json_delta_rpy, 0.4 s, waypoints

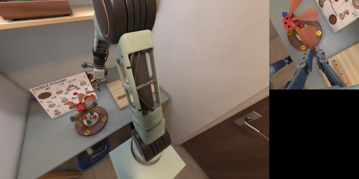R 503 84 309, 8 30 -95, 97 -26 0, 11. Base. Camera -13 93 789, 57 -35 -74, -53 -85 0

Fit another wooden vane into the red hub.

{"arm": {"position": {"x": -30.9, "y": 146.9, "z": 1.6}, "rotation": {"roll": 1.3, "pitch": 0.0, "yaw": 24.9}, "grip": 0.06}}
